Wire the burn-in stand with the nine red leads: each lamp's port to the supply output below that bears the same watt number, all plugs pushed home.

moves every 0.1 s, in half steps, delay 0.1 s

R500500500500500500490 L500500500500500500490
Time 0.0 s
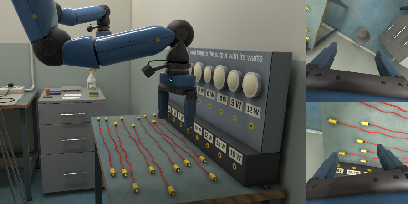C511 R517550437500600500439500579094e438502431 L433517640500600500439500579094e386467575

R488496514503500498500 L499504480502500496500
R470492536507502492500 L496512447507498492500
R454488552508502488500 L492518422508498488500
R449486558510502484500 L489518412510498487490
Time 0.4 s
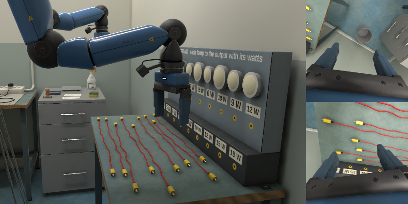C511 R513550442504600503440500580089e433503431 L433519632504600503439500579084e384474570

R446486564513502484480 L488520407512498486480
R446488564512502486500 L491522405512498486500
R447488565512502486484 L494522405510496484491
R448488567512502486500 L495522407510496484500
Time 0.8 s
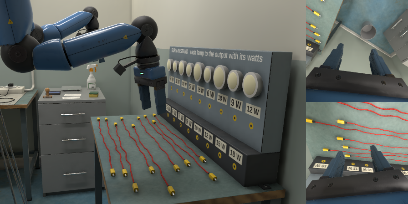C511 R501546456516598511441501581057e418506431 L430523612515598513437500578058e374492551

R449488564512502486491 L495524407512498486490
R447488565512502486500 L492522407512498486500
R447486565512502486490 L491520408512498486490
R446486564513502484500 L491522408512498486500
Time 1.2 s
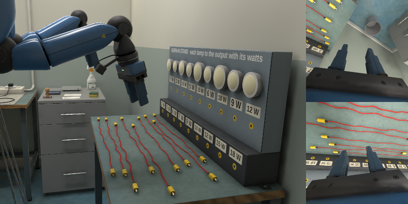C511 R489544471527595518443501582038e404507427 L429528592526594522435500576038e361503532

R447486562513502484491 L493522408510498487491
R449488564510502484500 L493522408510498487500
R450488565510502484495 L495522410512498486495
R450488563512502486500 L494520413512498486500
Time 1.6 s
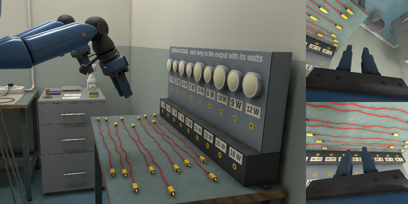C511 R477541485539589525445501583021e396506419 L427533571534589531434500575021e345507516

R452488561512502486500 L494520415512498486500
R454490557510502487500 L493518421510498487500
R463490547507502489500 L495516435507500489500
R481494525503500495500 L497508467503500495500
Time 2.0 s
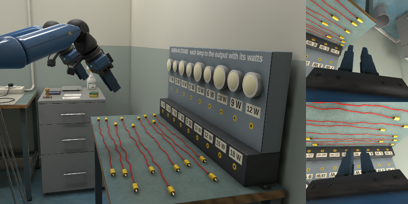C511 R467538497549582530446500584021e397505413 L426537553542582539433500574021e328506509

hold
L502500499
R500500500
L500500500
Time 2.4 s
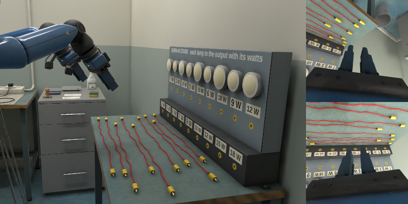C511 R466538499550581531446500584021e398505412 L426538551543581540432500574021e324505510

B501500498
B505499491
B513498479
B521496467
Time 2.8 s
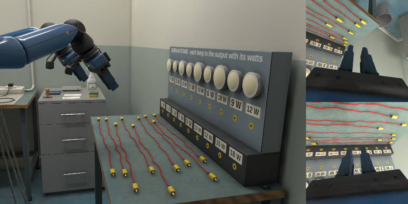C511 R467537498550581530448500585021e399505412 L428538550544581539434500575021e325505510

B528495457
B532494449
B535493443
B536493441
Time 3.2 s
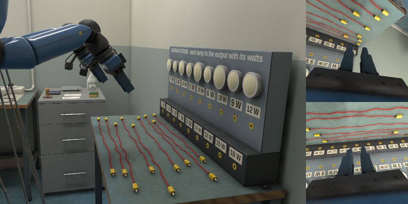C511 R484538488554581523460500592021e403505412 L453538545549581532445500584021e342505519

B535493443
B531494448
B526495456
B521496466
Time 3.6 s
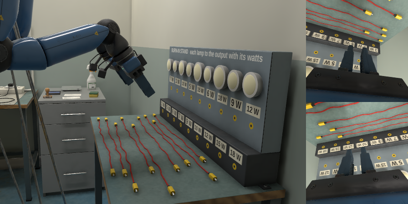C511 R501538473557581514476500597021e408505412 L480538535553581524460500592021e367505527

B514498478
B505499491
hold
hold
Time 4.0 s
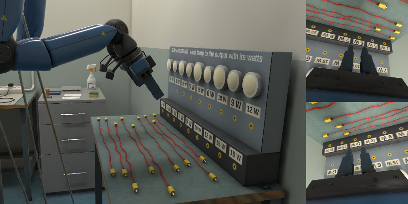C511 R506538467557581511481500598021e411505411 L489538530555581521465500594021e378505530

hold
hold
hold
hold
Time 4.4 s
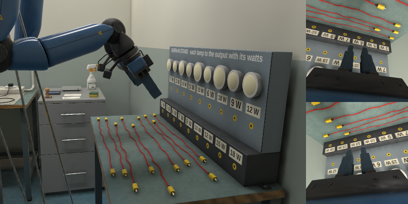C511 R505538467558581511481500598021e410505411 L487538530555581521465500594021e377505529

R500510500e500510500 L500510500e500510500
R497524500e500526500 L497524500e500526500
R497538500e500538500 L497538500e500538500
R500548500e499540498 L498548501e498540501
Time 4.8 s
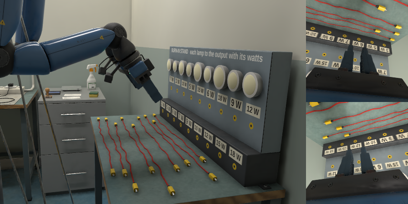C511 R505542467558581511481500598021e410507411 L488542530555581521465500594021e378507529

R500550500e499540498 L500550500e497540500
R500544500e499540498 L502544499e500540500
R500534500e500540500 L500534500e502540499
R500520500e501536502 L500520500e503536500
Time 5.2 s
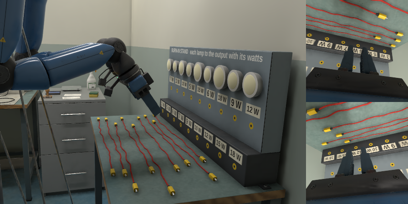C511 R505552468558581511481500598021e410516411 L488552530555581521465500594021e377516529

hold
L500500500
R500500500 L500500500
hold
